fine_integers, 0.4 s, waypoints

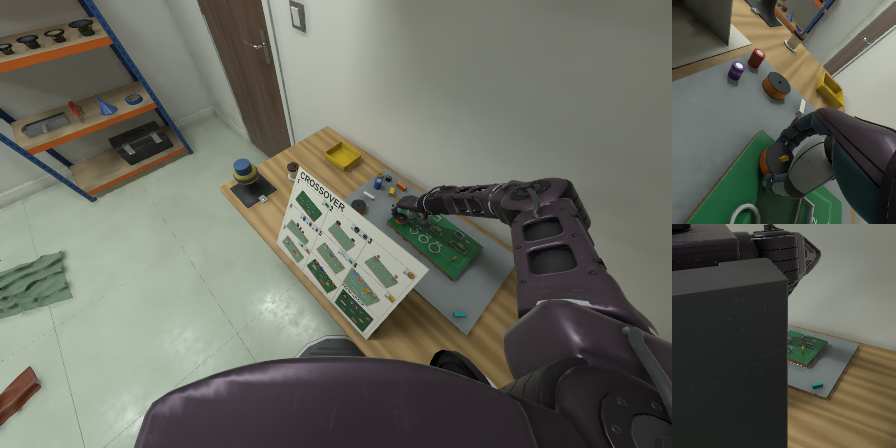R 563 -232 50, 0 0 -100, 73 68 0, 33, tips 13 16 104, 20 62 105, 6 62 105, -8 35 47, -18 35 43. Base. Camera 122 -3 706, 54 0 -84, 0 -100 0
56304,-23183,5041,-12494,-28822,-6,3340,1305,1565,10445,1985,6166,10509,554,6165,10495,-814,3531,4714,-1834,3500,4295,0,0,0

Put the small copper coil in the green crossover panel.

56309,-23159,4694,-12504,-28827,-10,3771,1301,1222,10449,1984,6502,10526,556,6491,10508,-823,3502,4731,-1807,3502,4290,-2,3,0
